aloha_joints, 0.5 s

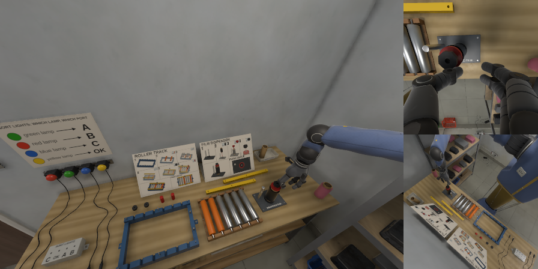R joints 106 76 -123 116 -72 -5 -148, 568 -542 183, 1 0 -100, 11 -99 0, 38, tips 0 -28 175, 15 32 178, -15 32 178. Torso joints 896. Base. Camera 142 -17 878, 81 -5 -58, -7 -100 -1
[1.842, 1.330, -2.144, 2.033, -1.261, -0.085, -2.582, 0.25, 0.000, -0.028, 0.175, 0.015, 0.032, 0.178, -0.015, 0.032, 0.178, 0.896, 0.000, 0.000, 0.000]

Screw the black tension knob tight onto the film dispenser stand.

[1.836, 1.246, -2.156, 2.041, -1.231, -0.082, -2.877, 0.31, 0.000, -0.038, 0.177, 0.015, 0.032, 0.178, -0.015, 0.032, 0.178, 0.896, 0.000, 0.000, 0.000]
